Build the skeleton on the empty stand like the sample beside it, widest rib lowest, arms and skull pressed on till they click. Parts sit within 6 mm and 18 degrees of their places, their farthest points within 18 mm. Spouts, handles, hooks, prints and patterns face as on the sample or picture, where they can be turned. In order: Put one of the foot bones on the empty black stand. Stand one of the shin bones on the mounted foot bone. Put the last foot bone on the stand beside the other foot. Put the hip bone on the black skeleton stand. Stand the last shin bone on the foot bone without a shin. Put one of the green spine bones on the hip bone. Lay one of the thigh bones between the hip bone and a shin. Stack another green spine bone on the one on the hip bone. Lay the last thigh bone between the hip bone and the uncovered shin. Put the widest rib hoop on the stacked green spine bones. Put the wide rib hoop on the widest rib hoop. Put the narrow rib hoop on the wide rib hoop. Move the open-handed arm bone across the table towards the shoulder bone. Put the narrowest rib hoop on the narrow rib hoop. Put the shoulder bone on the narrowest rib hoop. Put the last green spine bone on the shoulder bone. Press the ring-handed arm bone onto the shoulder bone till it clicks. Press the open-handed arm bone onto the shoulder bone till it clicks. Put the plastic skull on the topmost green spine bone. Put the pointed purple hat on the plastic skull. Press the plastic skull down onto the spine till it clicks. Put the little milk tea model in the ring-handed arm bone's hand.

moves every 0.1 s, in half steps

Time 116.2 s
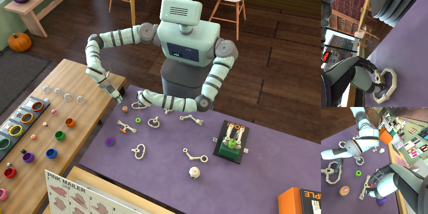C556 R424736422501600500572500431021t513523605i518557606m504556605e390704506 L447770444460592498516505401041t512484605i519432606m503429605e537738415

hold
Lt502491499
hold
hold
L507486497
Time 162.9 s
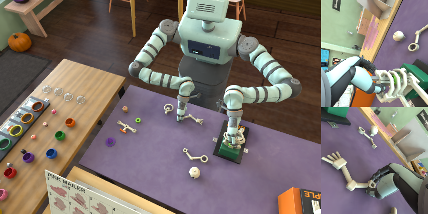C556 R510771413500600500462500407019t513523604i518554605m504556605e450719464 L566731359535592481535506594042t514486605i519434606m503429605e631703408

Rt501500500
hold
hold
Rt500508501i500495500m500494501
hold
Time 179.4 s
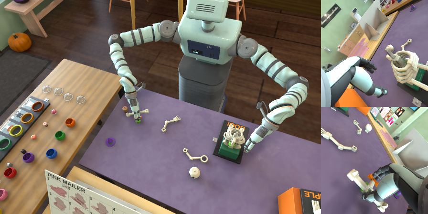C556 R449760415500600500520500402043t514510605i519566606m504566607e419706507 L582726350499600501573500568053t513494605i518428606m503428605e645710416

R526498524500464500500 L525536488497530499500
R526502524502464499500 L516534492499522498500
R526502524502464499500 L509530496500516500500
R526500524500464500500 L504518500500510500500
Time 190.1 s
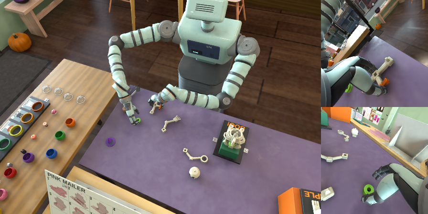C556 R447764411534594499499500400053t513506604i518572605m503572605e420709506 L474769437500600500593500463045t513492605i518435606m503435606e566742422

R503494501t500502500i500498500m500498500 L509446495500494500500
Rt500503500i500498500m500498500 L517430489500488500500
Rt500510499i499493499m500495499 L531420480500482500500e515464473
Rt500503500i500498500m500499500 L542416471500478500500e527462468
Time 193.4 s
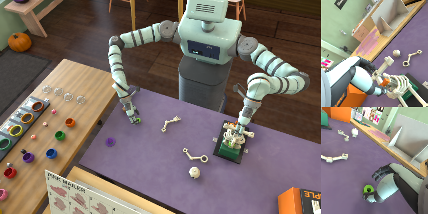C556 R447764411534594499499500400045t513511604i518568605m503568605e420709507 L568712363501600500541500591045t513492605i518435606m503435606e639698413

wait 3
L499496503
L498498505
hold
L501496502
hold
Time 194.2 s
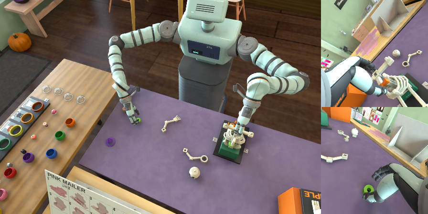C556 R447764411534594499499500400045t513511604i518568605m503568605e420709507 L567712363501600500541500591045t513492605i518435606m503435606e639698412

hold
R501512502502500499500t500505500i500495500m500495500 L501500502499502496500
R499526503 L501504502496502491500
R499526503t500505500i500495500m500495500 L500506500
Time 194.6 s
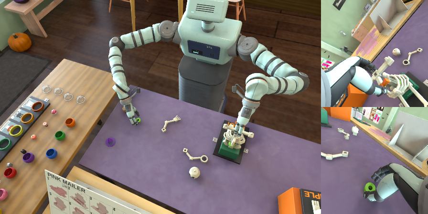C556 R447768411534594500499501400037t513515604i518564605m503564605e420710506 L567713363505600498541499591045t513492605i518435606m503435606e638698412

R501518502t500501500i500499500m500500501 L501504502
R501510502t500507499i500496499m500498499 L501504504
R501504504t500499500i500501500m500499500 L501504504
Rt500506499i500496499m500497499 L501504502
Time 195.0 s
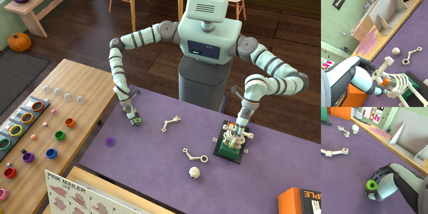C556 R447770411534594500499501400032t513518604i518562605m504563605e420712506 L568714363505600498542499591045t513492605i518435606m503435606e638699412

R501498502t501512498i500492499m500495499 L501506502
Rt501517496i500488498m500493499 L501508502
Rt500496501i500503501m500501501 L501512502
Rt499493501 L501518502
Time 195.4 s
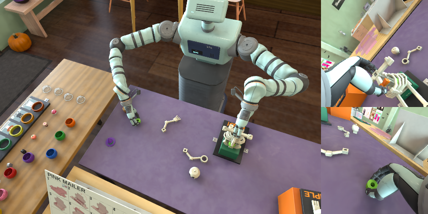C556 R447770411534594500499501400024t513522604i518558605m503559605e420712506 L567717363505600498542499591045t513492605i518435606m503435606e639700412

Rt499493501i500504501 L501524502
Rt500496501m500502501 L501524502
Rt500499500i499500500 L501518502
Rt500501500i500499500m500503501 L501512502
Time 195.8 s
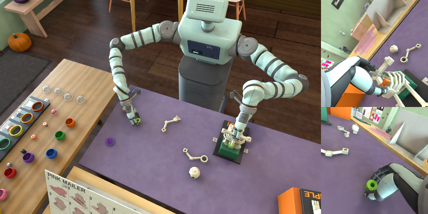C556 R447770411534594500499501400032t512516605i517562606m504560605e420712506 L567723363505600498542499591045t513492605i518435606m503435606e640703413

L501508502
hold
hold
Rm500503501
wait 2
Rt501507500i500496500m500495500
Rm499495501
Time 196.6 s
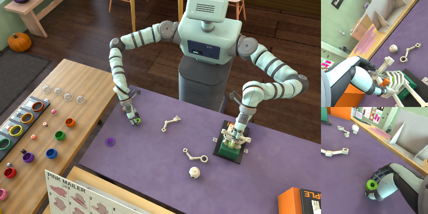C556 R447770411534594500499501400029t513518605i518560606m504560605e420712506 L568724363505600498542499591045t513492605i518435606m503435606e640703413

hold
Rt500505500i500498500
Rt500507499i500497499
Rt501510498i499496499
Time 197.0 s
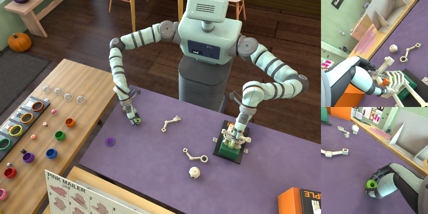C556 R447770411534594500499500400024t513522605i518558606m503558606e420712506 L568724363505600498542499591045t513492605i518435606m503435606e640703413

Ri499495498
Rt500510498i499494498
Ri500493498
hold
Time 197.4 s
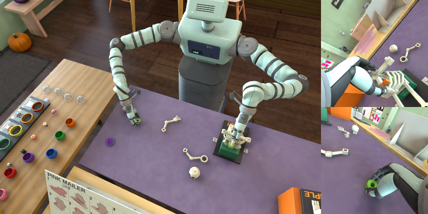C556 R447770411534594500499500400022t513523605i517557605m503558606e420712506 L568724363505600498542499591045t513492605i518435606m503435606e640703413

hold
R507488502 L500496504t500494500i500504500m500502500
R515474501 Lt501500500i500501500m500501500
R533458498t499502499i500499500 L501496504t500501500i500499500m500499500
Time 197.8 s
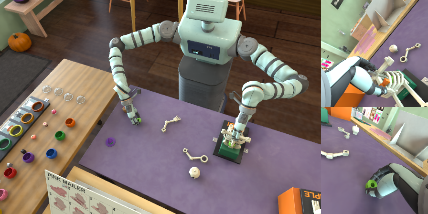C556 R448767411534594500499501400022t513523605i518557605m503559607e420711506 L567724363505600498542499591046t513493605i519434606m503434606e640703413

R552448497499498498500t499503499i500499501 L504494505t500501500i500498500m500498500
R570444493499496498500t499505498i500497501 L505484502t500502500i500498500m500497500
R582442490500494500500t500507497m500497500 L506472500500502500500t500503500i500498500m500497500
R586444491500494500500t500508497i500495499m500496500 L512466493500510500500t500502500i500497500
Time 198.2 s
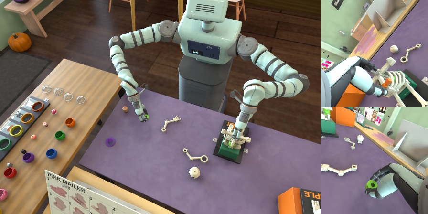C556 R463756409534594501501501400023t513522604i518558607m502559607e421706501 L568721363505600498542499591051t513495605i519432606m503431606e640702413

R588446490500494500500t500510498i500497499 L520464486501518502500t500500499i500494500m500494499
R591450491500492500500 L527472481501524502500t500499500m500495499
R591450491499492498500 L530482478501528502500i499498499m500497499
R591450491499492498500e529478446 L531490475501532504500t500499500
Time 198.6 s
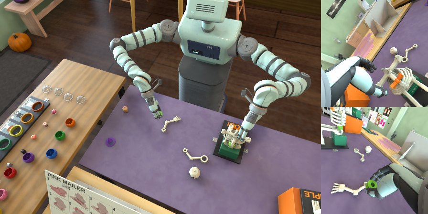C556 R483745407534594503507500400022t513524604i518558606m502559608e425702491 L573716359504600498557499582056t513495605i518427606m503426606e643701415

R588452490500490500500e532474445 L531496475501532504500
R591450491500490500500 L532502477501532502500
R591452491500492500500 L530506478501532502500
R588452490499492498500 L526504479501528502500
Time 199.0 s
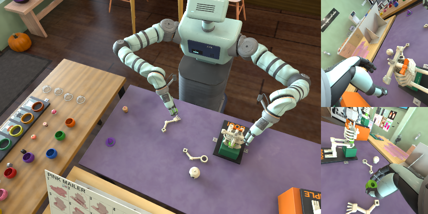C556 R503735404534594505513501401022t513524604i518558606m502559608e433695479 L580716353501600499576500565055t513494605i518427605m503426605e643705415

R588450490499490498500 L526506479501524502500m500501500
R589450492499490498500 L523504483500518500500
R589450492500492500500 L518504487500514500500
R589450492498492501500 L511500494500508500500
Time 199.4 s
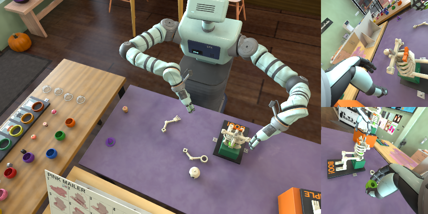C556 R523725402533594508520501402022t513524604i518558606m502559608e445689468 L585718348500600500585500553055t513494605i518427605m503427605e642706414

R587450493497492499500 L504498499
R587450493499494498500 L501498502
R587452493499494498500
R581456493
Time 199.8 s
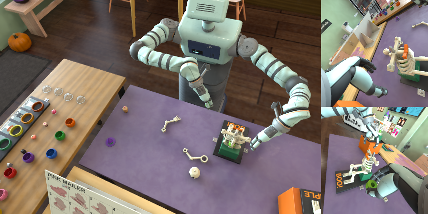C556 R543714399533594510526501403022t513524604i518558606m502559608e460682459 L586719348500600500585500552055t513494605i518427605m503427605e641707414

R571460494497496499500
R554468496 L499494503500502500500
R536476499500498500500
R519484499 L498496505
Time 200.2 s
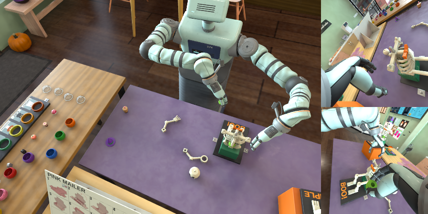C556 R555708398533594510528501404022t513524604i518558606m502559608e472678456 L586718348500600500586500551055t513494605i518427605m503427605e641706414

R509492501
hold
R500496504497500499500 L499496503
hold
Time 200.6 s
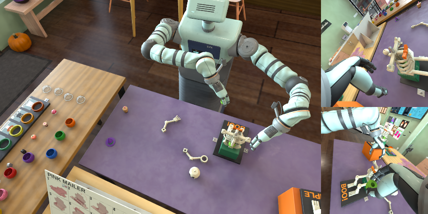C556 R557707397533594510528500404022t513524604i518558606m502559608e473678455 L586718348500600500586500551055t513494605i518427605m503427605e641707414

hold
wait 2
R497498503
R495498504
hold
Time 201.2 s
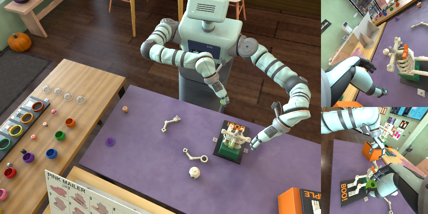C556 R556707398533594510528500404022t513524604i518558606m502559608e473678455 L586718348500600500586500551055t513494605i518427605m503427605e641707414

R497496503
hold
hold
B503502500
B511509500
